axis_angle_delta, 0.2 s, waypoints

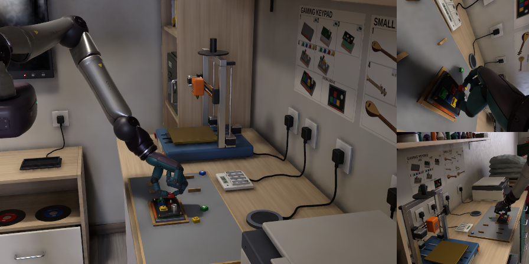R 506 12 839, -1 -47 -89, 100 -2 0, 6, tips 18 32 106, 18 61 108, 6 45 63, -10 42 56, -22 42 51. Base. Camera 312 -1215 1441, 21 93 -31, 98 -22 0

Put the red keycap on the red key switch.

position: 0.0 -0.1 -0.4; rotation: -0.05 -0.16 0.99 0.7; gripper: 0.0; thumb: 0.0 0.5 -0.2; index: 0.1 -0.7 -0.4; middle: 0.0 0.0 0.0; ring: 0.0 0.0 0.0; little: 0.1 0.0 0.1
base: 0.0 0.0 0.0
